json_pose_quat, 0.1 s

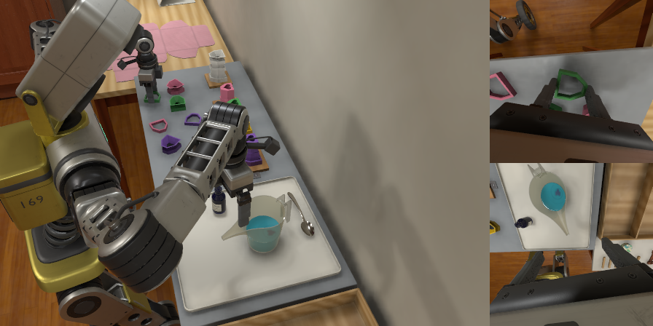R 295 -275 1122, 0 0 -100, 0 -100 0, 110. L 352 479 891, 0 0 -100, 48 88 0, 53. Base. Camera 45 -815 1806, 33 63 -70, 89 -46 1
{"right": {"position": [0.295, -0.275, 1.122], "rotation": [0.000, -1.000, 0.000, 0.000], "gripper": 0.110}, "left": {"position": [0.352, 0.479, 0.891], "rotation": [0.001, -0.249, -0.969, -0.001], "gripper": 0.053}, "base": [0.000, 0.000, 0.000]}

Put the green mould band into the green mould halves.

{"right": {"position": [0.295, -0.276, 1.122]}, "left": {"position": [0.355, 0.475, 0.932], "rotation": [0.000, -0.236, -0.972, -0.001], "gripper": 0.043}}
